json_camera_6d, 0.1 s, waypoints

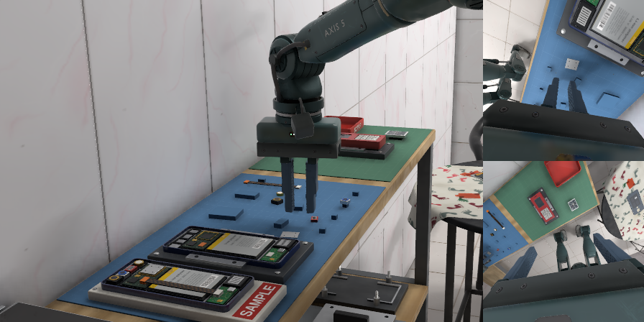R 306 -297 1323, 4 96 28, 67 -24 71, 110. L 84 60 1013, 4 96 27, -97 -3 24, 19. Camera 382, -4 -96 -28
{"right": {"position": [0.306, -0.297, 1.323], "rotation": [-0.745, -0.155, 0.648, 0.665, -0.237, 0.708], "gripper": 0.110}, "left": {"position": [0.084, 0.060, 1.013], "rotation": [-0.242, 0.273, -0.931, -0.969, -0.028, 0.244], "gripper": 0.019}}

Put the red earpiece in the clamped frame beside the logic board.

{"right": {"position": [0.306, -0.296, 1.323], "rotation": [-0.745, -0.155, 0.649, 0.665, -0.237, 0.708], "gripper": 0.110}, "left": {"position": [0.104, 0.060, 1.037], "rotation": [-0.195, 0.282, -0.940, -0.980, -0.018, 0.198], "gripper": 0.019}}
